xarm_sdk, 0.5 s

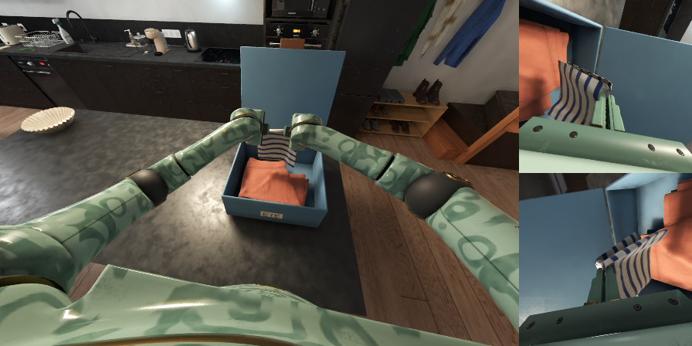R 647 -22 307, 78 11 -61, -61 -1 -79, 2. L 647 100 308, 79 -10 -61, 61 1 79, 3. Base. Head 10 50. Camera 90 13 714, 63 11 -77, 17 -99 0
right.set_servo_cartesian([646.9, -21.8, 306.9, -127.8, 3.2, -84.6])
right.set_gripper_position(19)
left.set_servo_cartesian([646.7, 100.4, 308.3, 127.4, 3.7, 85.6])
left.set_gripper_position(24)
base.move(0.0, 0.0, 0.0)
head.move(9.9, 50.0)

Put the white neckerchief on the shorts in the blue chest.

right.set_servo_cartesian([694.5, -8.3, 261.5, -122.0, 3.0, -84.3])
right.set_gripper_position(34)
left.set_servo_cartesian([694.3, 113.7, 263.8, 121.6, 3.3, 85.3])
left.set_gripper_position(32)
base.move(0.1, -0.2, 0.0)
